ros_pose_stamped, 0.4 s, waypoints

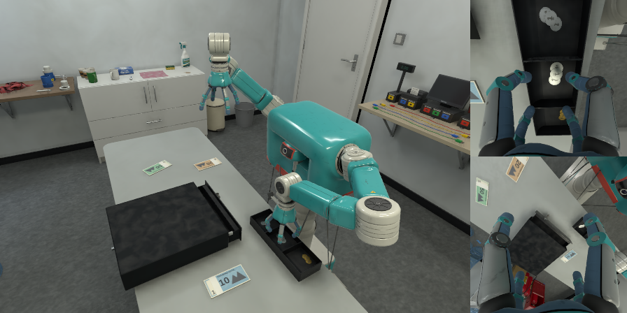R 406 -104 451, 0 0 -100, 0 100 0, 126, tips 0 -73 123, 72 0 123, 0 72 123, -72 0 123. L 312 240 72, 0 1 -100, -68 -73 -1, 72, tips 0 42 123, 42 0 123, 0 -43 123, -43 0 123. Base. Camera 780 798 824, -37 -77 -52, -90 43 2
right_pose: {position: {x: 0.4057, y: -0.1036, z: 0.4514}, orientation: {x: -0.001, y: 1.000, z: 0.000, w: 0.001}}
right_gripper: {position: 0.1261}
right_thumb: {thumb_x: 0.0000, thumb_y: -0.0726, thumb_z: 0.1232}
right_index: {index_x: 0.0724, index_y: 0.0000, index_z: 0.1233}
right_middle: {middle_x: 0.0000, middle_y: 0.0724, middle_z: 0.1233}
right_ring: {ring_x: -0.0724, ring_y: 0.0000, ring_z: 0.1233}
left_pose: {position: {x: 0.3122, y: 0.2402, z: 0.0721}, orientation: {x: -0.931, y: 0.365, z: 0.001, w: 0.006}}
left_gripper: {position: 0.0717}
left_thumb: {thumb_x: 0.0000, thumb_y: 0.0424, thumb_z: 0.1234}
left_index: {index_x: 0.0424, index_y: 0.0000, index_z: 0.1234}
left_middle: {middle_x: 0.0000, middle_y: -0.0427, middle_z: 0.1234}
left_ring: {ring_x: -0.0427, ring_y: 0.0000, ring_z: 0.1234}
base: {forward: 0.0000, left: 0.0000, turn_left: 0.000}

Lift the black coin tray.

right_pose: {position: {x: 0.4059, y: -0.1036, z: 0.4513}, orientation: {x: -0.001, y: 1.000, z: 0.000, w: 0.001}}
left_pose: {position: {x: 0.3038, y: 0.2432, z: 0.0442}, orientation: {x: -0.938, y: 0.348, z: -0.001, w: 0.001}}
left_gripper: {position: 0.0723}
left_thumb: {thumb_x: 0.0000, thumb_y: 0.0427, thumb_z: 0.1234}
left_index: {index_x: 0.0428, index_y: 0.0000, index_z: 0.1234}
left_middle: {middle_x: 0.0000, middle_y: -0.0430, middle_z: 0.1234}
left_ring: {ring_x: -0.0430, ring_y: 0.0000, ring_z: 0.1234}
